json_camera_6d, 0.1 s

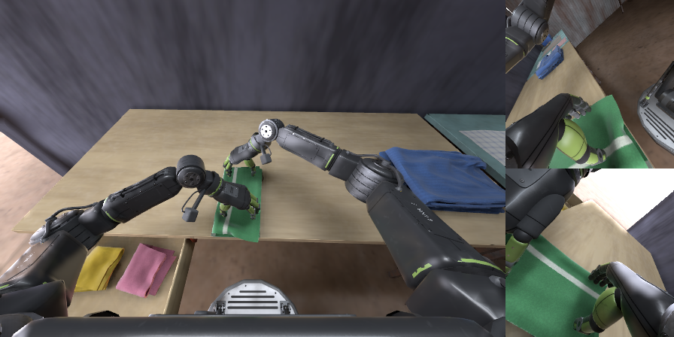R -45 19 659, 1 66 75, -100 -2 2, 76, tips 15 1 124, 21 92 125, 4 92 125, -13 93 122, -27 93 108. L -45 149 543, 1 66 75, -100 -3 3, 76, tips 15 -1 125, 21 -92 126, 4 -92 125, -13 -93 122, -28 -93 108. Base. Head 0 49. Camera 1358, 0 -66 -75
{"right": {"position": [-0.045, 0.019, 0.659], "rotation": [-0.031, 0.751, -0.659, -1.000, -0.019, 0.025], "gripper": 0.076, "thumb": [0.015, 0.001, 0.124], "index": [0.021, 0.092, 0.125], "middle": [0.004, 0.092, 0.125], "ring": [-0.013, 0.093, 0.122], "little": [-0.027, 0.093, 0.108]}, "left": {"position": [-0.045, 0.149, 0.543], "rotation": [-0.044, 0.754, -0.656, -0.999, -0.029, 0.034], "gripper": 0.076, "thumb": [0.015, -0.001, 0.125], "index": [0.021, -0.092, 0.126], "middle": [0.004, -0.092, 0.125], "ring": [-0.013, -0.093, 0.122], "little": [-0.028, -0.093, 0.108]}, "base": [0.000, 0.000, 0.000], "head": [0.000, 0.850]}

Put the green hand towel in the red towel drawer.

{"right": {"position": [-0.045, 0.021, 0.661], "rotation": [-0.031, 0.751, -0.659, -1.000, -0.020, 0.025], "gripper": 0.076, "thumb": [0.015, 0.002, 0.124], "index": [0.021, 0.092, 0.125], "middle": [0.004, 0.092, 0.125], "ring": [-0.013, 0.093, 0.122], "little": [-0.027, 0.095, 0.108]}, "left": {"position": [-0.046, 0.151, 0.546], "rotation": [-0.044, 0.754, -0.655, -0.999, -0.029, 0.034], "gripper": 0.076, "thumb": [0.015, -0.002, 0.124], "index": [0.021, -0.092, 0.126], "middle": [0.004, -0.093, 0.125], "ring": [-0.013, -0.093, 0.122], "little": [-0.028, -0.094, 0.108]}, "base": [0.000, 0.000, 0.000], "head": [0.000, 0.849]}
